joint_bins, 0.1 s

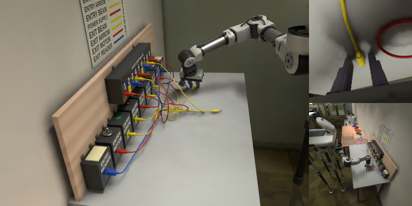R joints 74 98 -105 106 70 -95 134, 663 -307 17, -11 -52 -85, 98 -20 0, 28. Torso joints 641. Base. Camera 516 1052 643, 24 -85 -47, -97 -23 -8

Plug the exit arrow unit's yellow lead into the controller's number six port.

128 128 128 128 128 128 128 0 128 128 128 128
